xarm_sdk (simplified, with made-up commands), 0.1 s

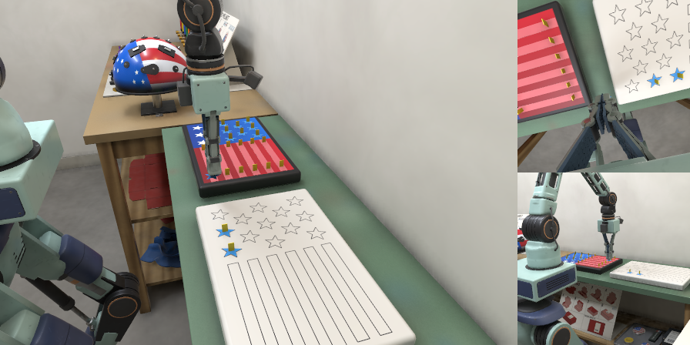R 412 -57 104, 0 1 -100, 1 -100 -1, 0. Base. Camera 331 -677 442, 23 84 -50, 96 -27 -1
arm.set_servo_cartesian([411.6, -56.8, 104.3, -179.4, 0.2, 0.3])
arm.set_gripper_position(0)
base.move(0.0, 0.0, 0.0)

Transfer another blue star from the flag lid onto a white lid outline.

arm.set_servo_cartesian([410.2, -103.1, 93.3, -179.8, 0.2, 0.3])
